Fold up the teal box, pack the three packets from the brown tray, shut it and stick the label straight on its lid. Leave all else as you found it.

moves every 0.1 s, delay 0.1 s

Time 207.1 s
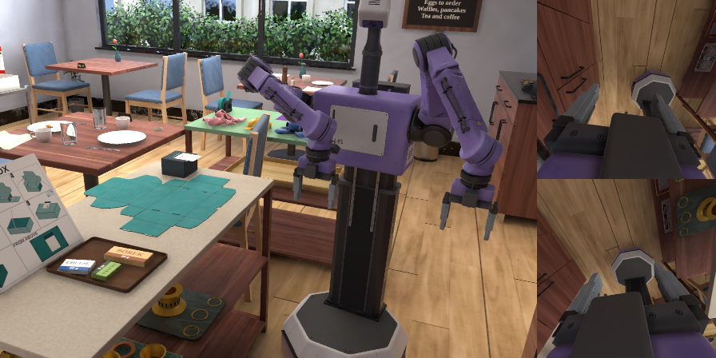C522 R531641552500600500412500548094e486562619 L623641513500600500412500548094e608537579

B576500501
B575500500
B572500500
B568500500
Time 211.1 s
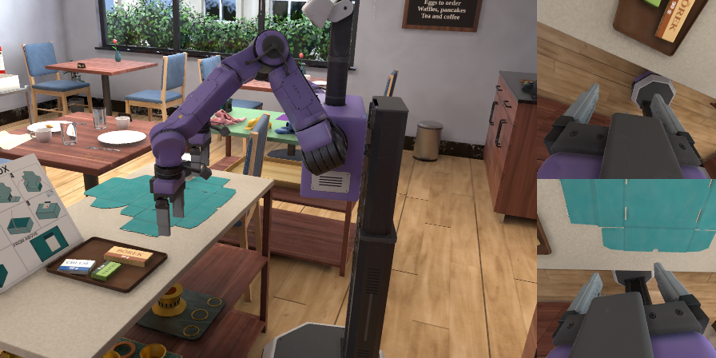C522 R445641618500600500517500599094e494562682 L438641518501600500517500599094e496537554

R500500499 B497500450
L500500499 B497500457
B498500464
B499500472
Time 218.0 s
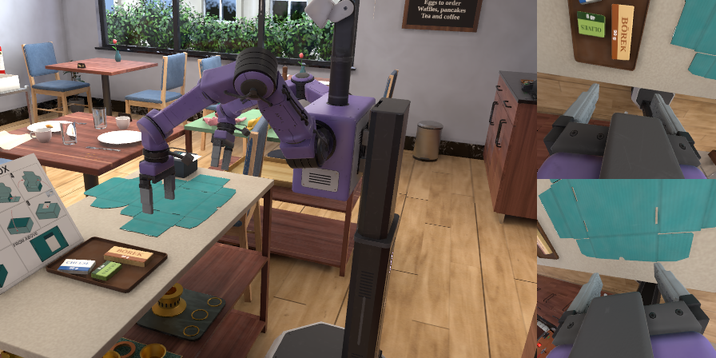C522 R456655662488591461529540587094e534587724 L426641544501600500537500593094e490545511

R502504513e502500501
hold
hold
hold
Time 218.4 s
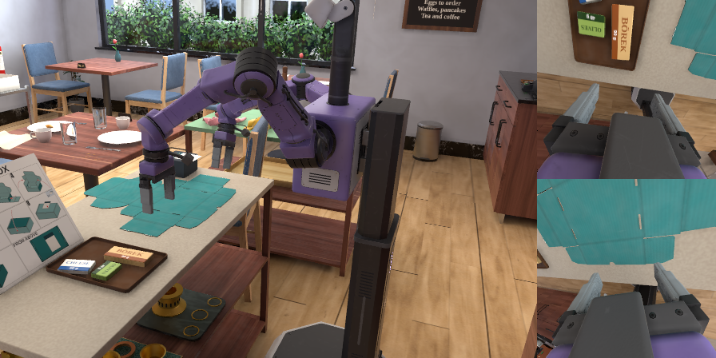C522 R457656666488594468533534588094e534588725 L426641544501600500537500593094e490544511

hold
L498499501
L494498505499501501500
L487498510497502502500e489502508
L480497518496504503500e482504513
L473497527495505503500e475508518
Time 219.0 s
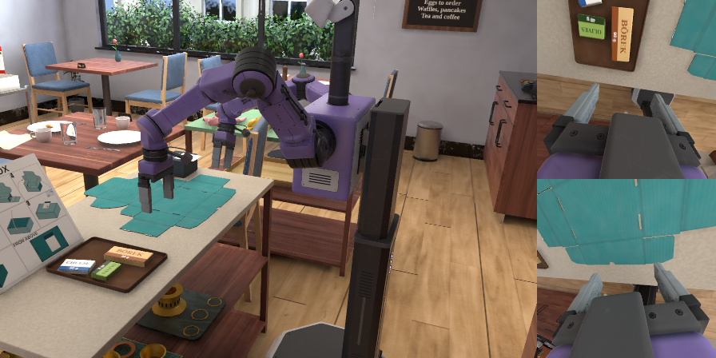C522 R457656666488594468533534588094e534587725 L424641545500600499538501593094e489544512

L468497537494506504500e469511524
L465499547494507504500e464516529
L464501558496507504500e460521532
L466505568498506504500e458528534
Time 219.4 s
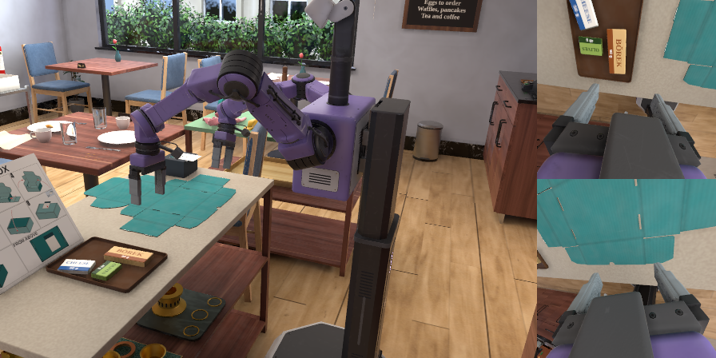C522 R457656666488594468533534588094e534587725 L415640555497600492543508590094e480547518

L469509575501505504500e458534535
L474513579503503503500e459541535
L480516579506501501500e462546534
L485519575507499499500e466550531
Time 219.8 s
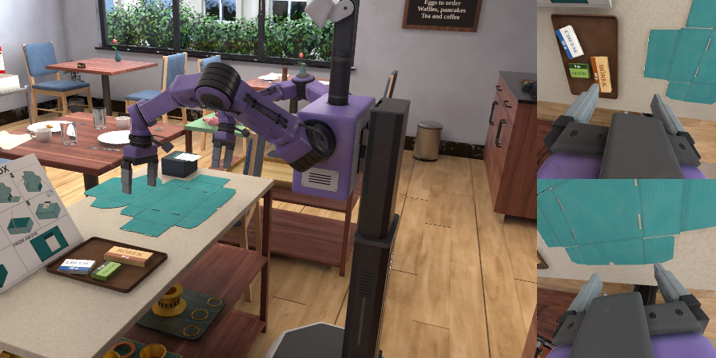C522 R457657666488594468533534588094e534587725 L404642576493599491548511587094e466557529

L490522568509496497500e471552528
L493524558509494496500e476552524
L495524547509492495500e481549520
L497523537509492494500e486544515
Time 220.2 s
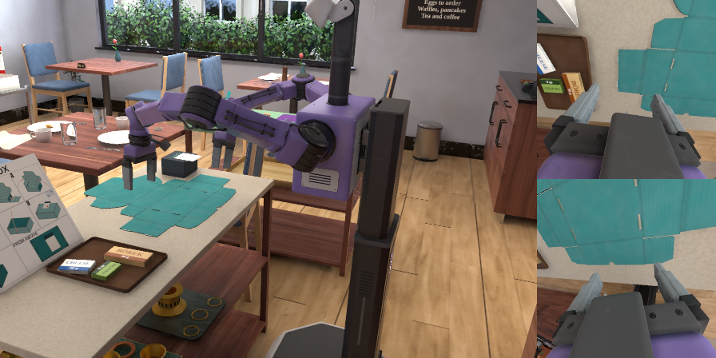C522 R457657666488594468533534588094e534588725 L399648597495600498546504589094e456572538

L498521527508492494500e489539512
L499518519506493495500e493532508
L499514512504494496500
hold
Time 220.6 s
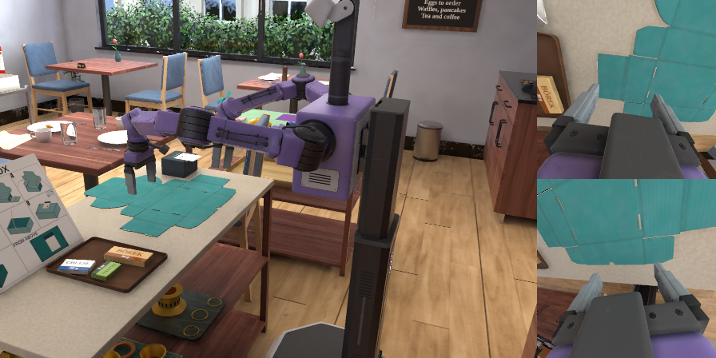C522 R457657666488594468533534588094e534587725 L398655607501600506538494592094e452585543

hold
hold
hold
R498500500500500500460
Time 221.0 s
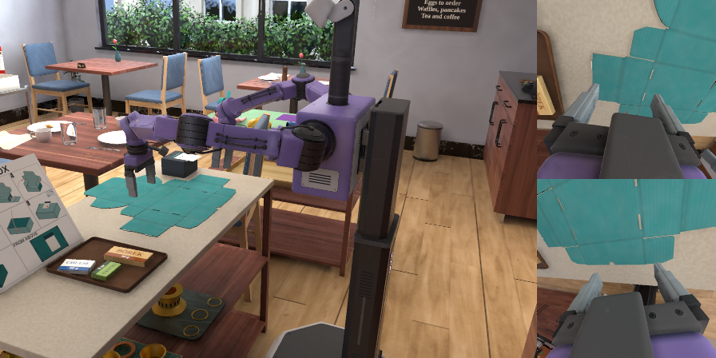C522 R457656666488594468533534588094e534587725 L397657609503600508535491593094e451588544

R488503500500500502460
R474505500500501504460
R457509500501502506460
R442511500501503508464e467511481
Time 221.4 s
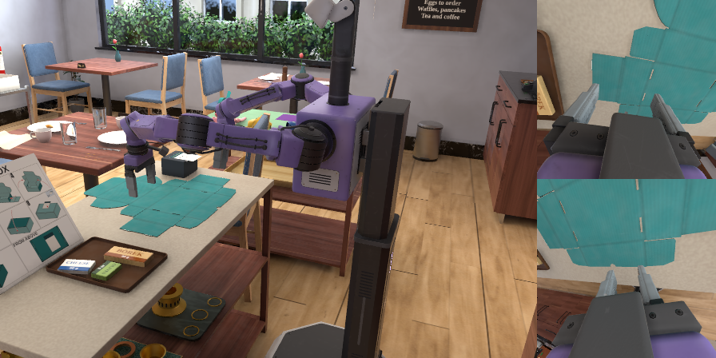C522 R454657666487594468533535588036e533588724 L397657609503600508535491593094e451588544

R430513500501504509500e460514474
R424514500501504511500e458520470
R420514500502505512500e456522464
R419515500502505512500
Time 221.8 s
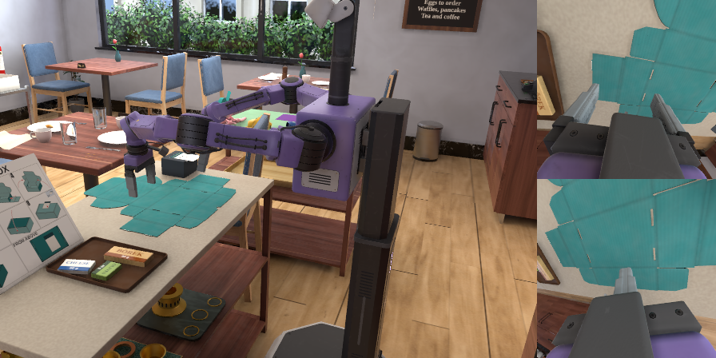C522 R435661665478593469533537587000e521592716 L397657609503600508535491593094e451588544

R419516500502505512500
R423520500502504512500
R439530500502504510500
R459540500
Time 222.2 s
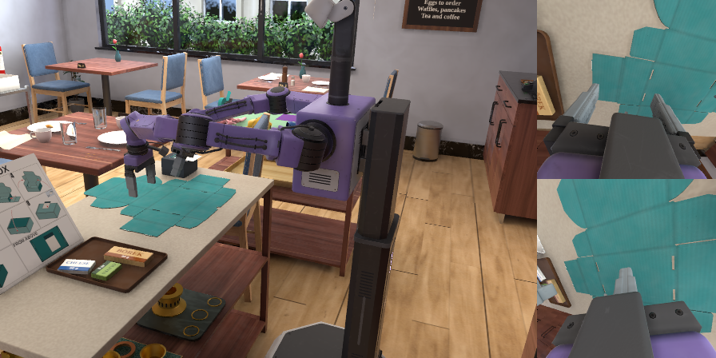C522 R410666664467590471532539586000e508599701 L397657609503600508535492593094e451588544

R479542501
R491538501
R497530501
R499525501
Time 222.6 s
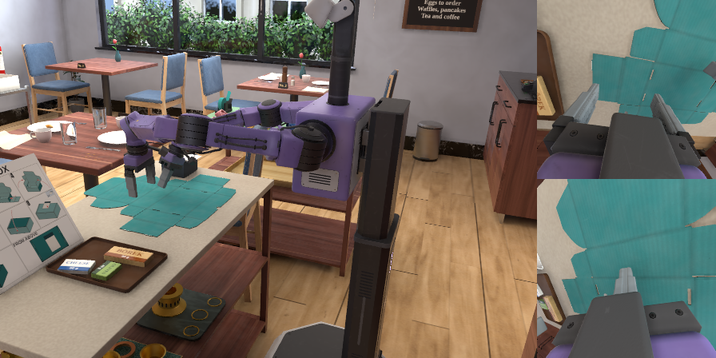C522 R400678664462588473532540586000e502609688 L397657609503600508535491593094e451588544

R499516500
R501509500
R503504496
R507504493e505500512
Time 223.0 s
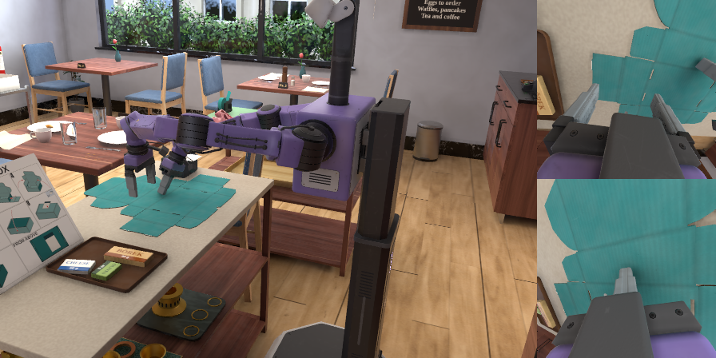C522 R400683664461588473532541586000e502612685 L397657609503600508535491593094e451588544

R511504488
R515504485
R517504482
R518504482
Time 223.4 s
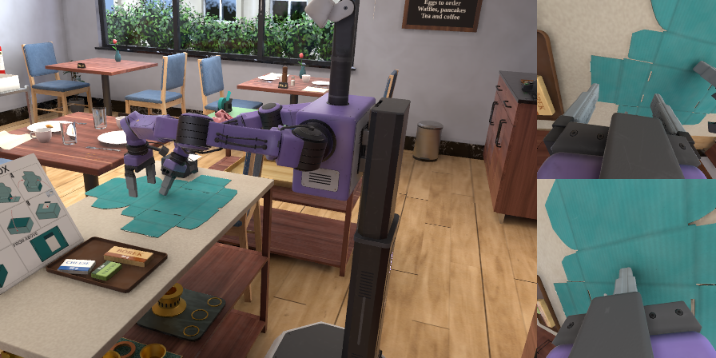C522 R402683662460588474532540586000e503611689 L397657609503600508535491593094e451588544

R518504482
R517504481
R517504481
R517504481
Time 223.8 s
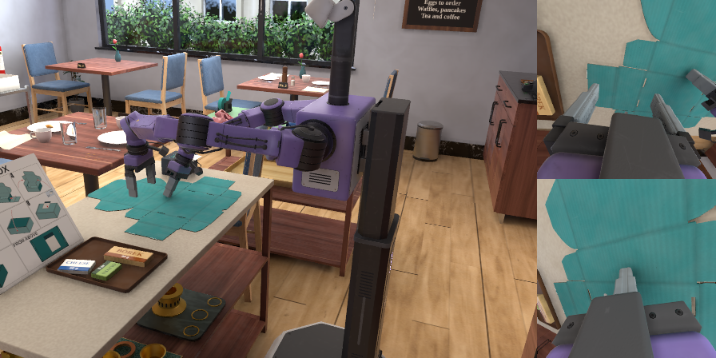C522 R407683657460588474532540586000e505608694 L397657609503600508535491593094e451588544

R517504483e504495508
R515504485
R511504489
R507504493
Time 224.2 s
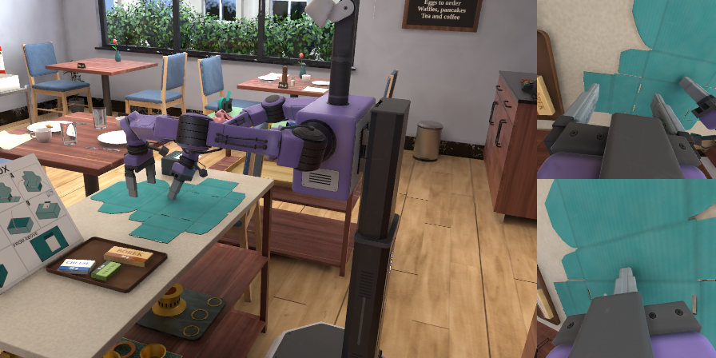C522 R411683653460588474532540586000e506605697 L397657609503600508535491593094e451588544

R504504496
hold
hold
R502507498 L498514501500500500466
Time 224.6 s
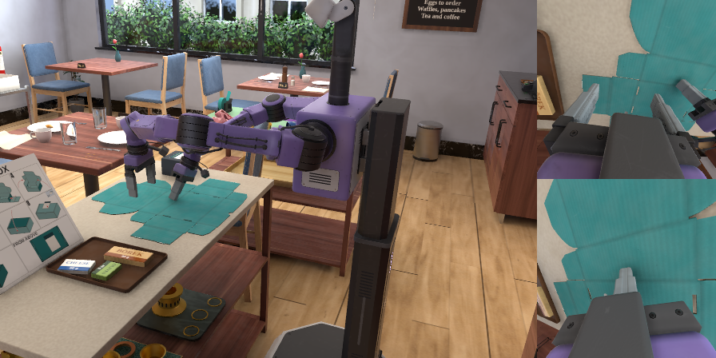C522 R413683651460588473532540586000e506605698 L397657609503600508535491593094e451588544

R501509498 L496529503
L494548504
R501509498 L493559505500499500500e498532517
L495561505e500535515
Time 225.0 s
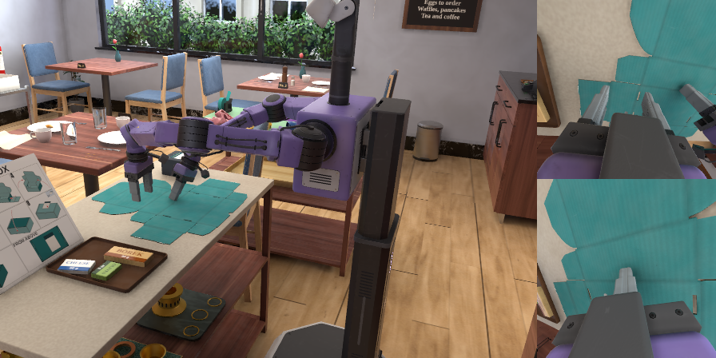C522 R413684651460588473532541586000e506605697 L397666610503600508535492593060e451591546

L497555504
L499543503
L500532503
L500519502
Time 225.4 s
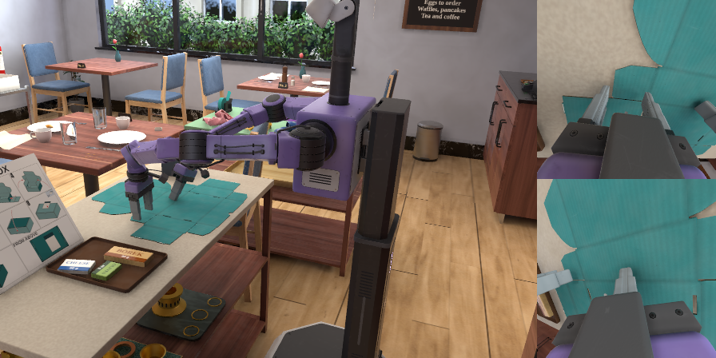C522 R413684651460588473532541586000e506605697 L396682611503600508534492594060e451601551

L499510502
hold
hold
hold
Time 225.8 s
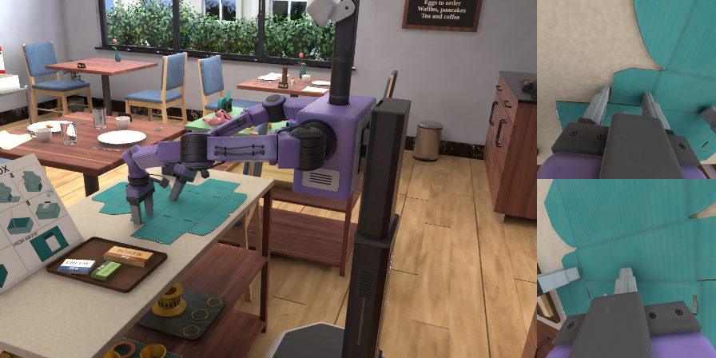C522 R413684651460588473532541586000e506605697 L396685611503600508534492594060e451603552

L501502505
L503501509
L503500510
L502498508
L501492506504500498500
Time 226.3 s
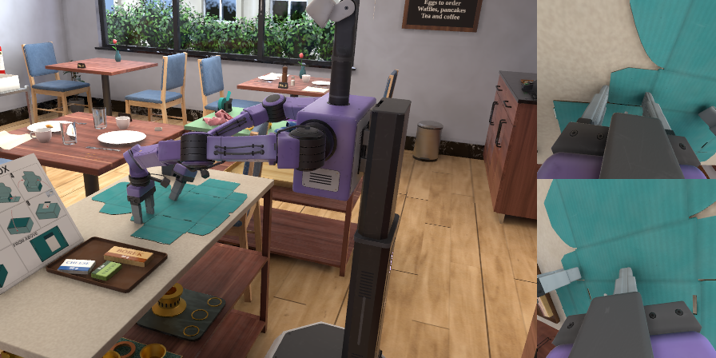C522 R413684651460588473532541586000e506605697 L396685612503600507534493594061e451603553

L501486506507500497500
R501509499 L502479508512500495500
L503475510516501494500
L503473512518500493500
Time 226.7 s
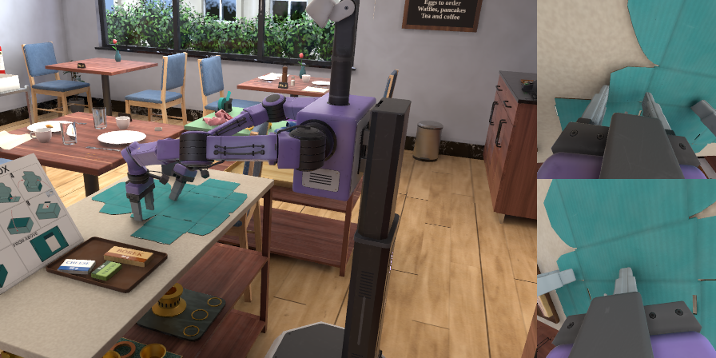C522 R413684651460588474532540586000e506605697 L397681613505599513534486593061e451601551

L504473514519500492500
L505476516518500492500
L506480519516500493500
L508486522513501495500e500506494
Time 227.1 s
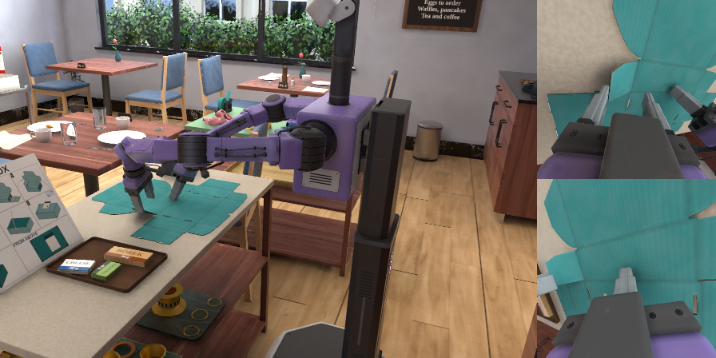C522 R413684651460588473532541586000e506605697 L397672615511594531532467589061e451600544

L510492526510500496491e500507500
L511497531
R501509499 L513503535503500498487
L514511536
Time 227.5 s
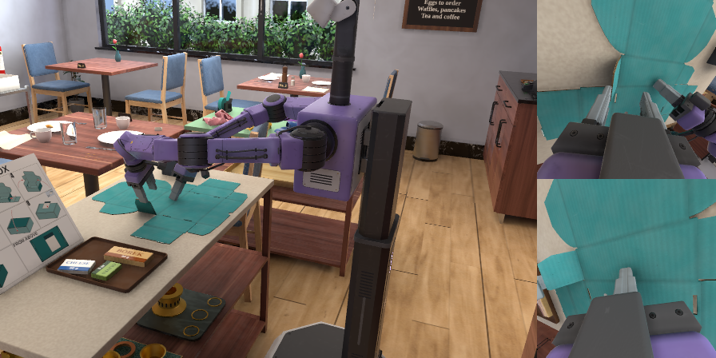C522 R413683651460588474532540586000e506605697 L400666621514591539531459586041e451600543

L513520533
R501509499 L511527529
R501509499 L509532527
L509523527
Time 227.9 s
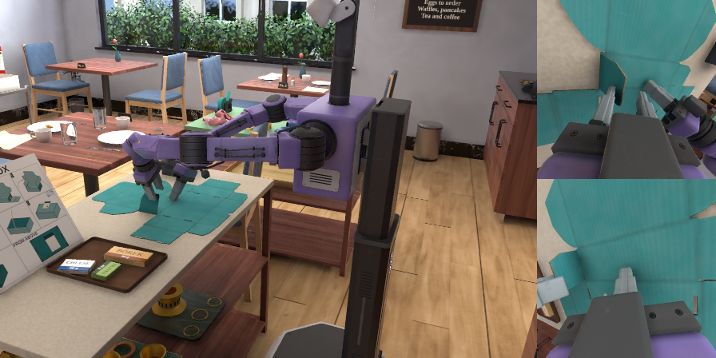C522 R413684651460587473532541585000e506605698 L404671632515591539531458585040e451601550

L509523523
L506523517
L503521512
L501515507
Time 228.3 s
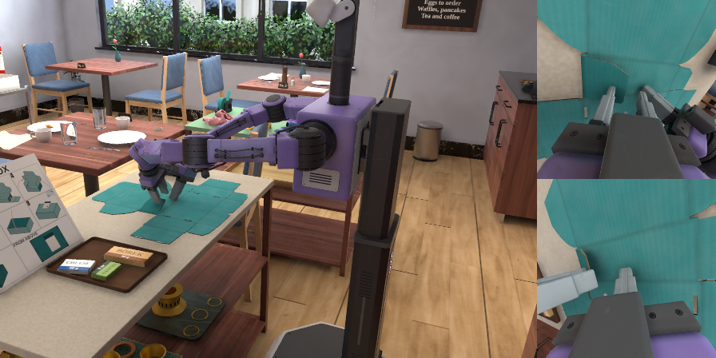C522 R413684651460588473532541585000e506605698 L406678639515591539531458585040e452605557

L501506502
L503488496497500501500e498492490
R501507499500499498500 L506470488494500503520
R501500500497495490500 L513456477490500504500
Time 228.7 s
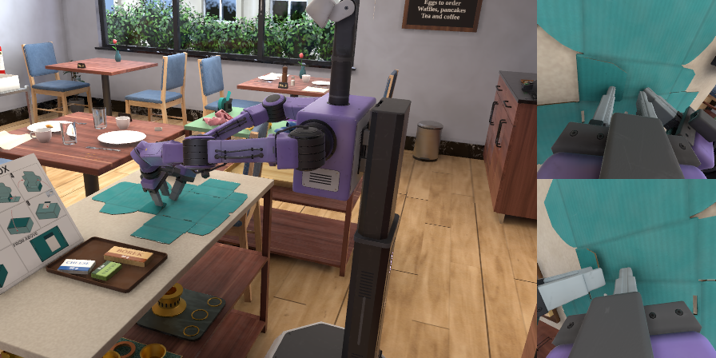C522 R413684651460588473532541585000e506605698 L407679639514591539531459586040e452606558

R504491499493491483500 L521454465488500505500
R519485492491489479500 L532469451487500504500e499460448
R537482484492490482500 L541488441488500504500
R558485476494493488500e518486530 L548504435489500504500
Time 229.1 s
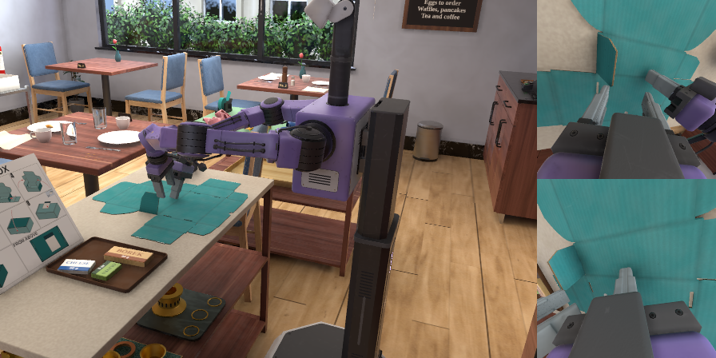C522 R415681651477591466532540586000e505607694 L413666629509596527533471590060e451594547

R571491471e526481541 L551511433490500503500
R579496469e532479544 L551513432490500503500
R581499468e529477537 L550515434490500503500
R575501470e525480528 L546521439490501503500
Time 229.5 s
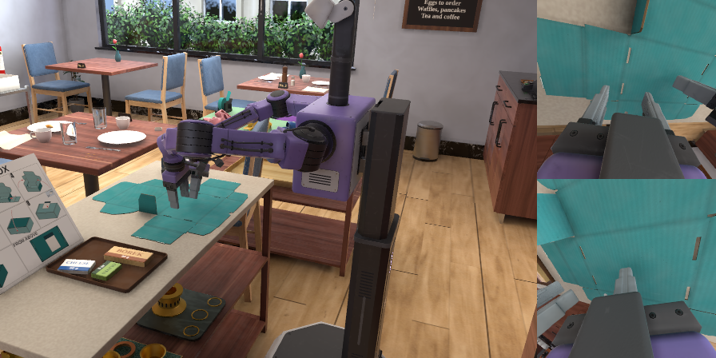C522 R436678643485591462531541586000e510602704 L429669609505598517534482593060e454588528

R564503474e518485519 L540528448492500502500
R546509481e511494511 L528535465494500501500
R529515488 L516538482
R515521494500500499500 L507534495
